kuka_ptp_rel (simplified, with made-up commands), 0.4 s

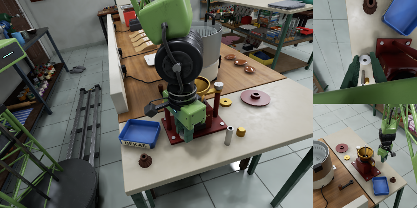R joints 13 58 107 0 15 -42, 818 -171 88, 0 0 -100, -48 88 0, 28. Torso joints 875. Base. Camera 788 -480 461, -8 78 -62, 99 0 -13

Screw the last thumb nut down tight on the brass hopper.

PTP_REL {A1 -0.58, A2 -3.30, A3 1.34, A4 0.48, A5 1.89, A6 -30.61}
GRIP(20.1)
